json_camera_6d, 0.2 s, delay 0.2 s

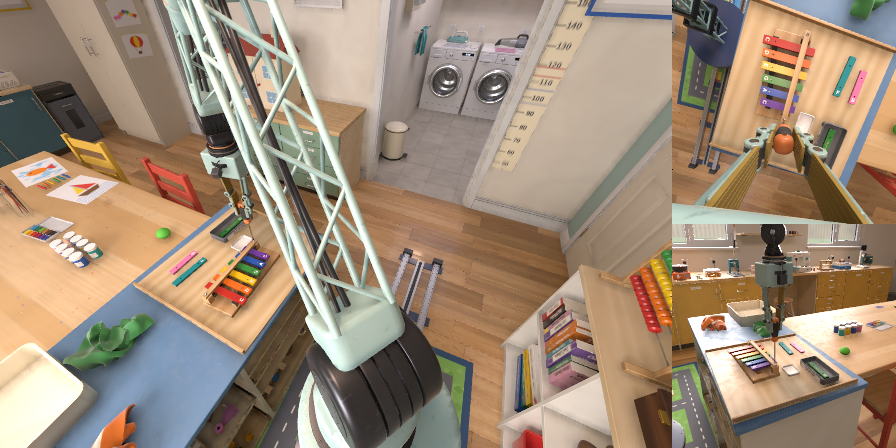R -339 -55 983, 0 72 69, -96 -20 21, 31. Camera 1648, 0 -72 -69
{"arm": {"position": [-0.339, -0.055, 0.983], "rotation": [-0.290, 0.665, -0.688, -0.957, -0.199, 0.211], "gripper": 0.031}}

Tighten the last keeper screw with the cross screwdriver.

{"arm": {"position": [-0.342, -0.054, 0.986], "rotation": [-0.822, 0.396, -0.409, -0.570, -0.565, 0.597], "gripper": 0.000}}
